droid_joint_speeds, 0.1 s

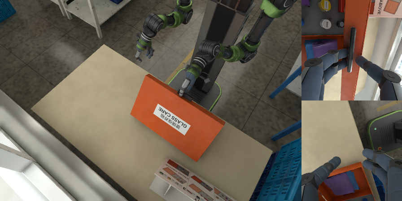R joints -1 -12 135 -10 -84 -166, 418 -234 987, 0 0 -100, -97 26 0, 40, tips 0 -29 146, 12 28 147, -12 28 147. L joints -25 -6 133 -30 -57 -156, 537 97 1090, 58 1 -81, 81 1 58, 13, tips 0 16 145, 12 -14 147, -12 -14 147. Torso joints 690. Base. Camera 1031 268 1964, -37 -27 -89, -61 80 1

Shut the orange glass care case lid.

[0.00, 0.00, 0.00, 0.00, 0.00, 0.00, 0.68, 0.000, 0.000, 0.000, 0.000, 0.000, 0.000, 0.000, 0.000, 0.000, -0.16, -0.41, 0.02, -0.49, 0.45, 0.53, 0.90, 0.000, 0.000, 0.000, 0.000, 0.000, 0.000, 0.000, 0.000, 0.000, 0.000, 0.000, 0.000, 0.00]
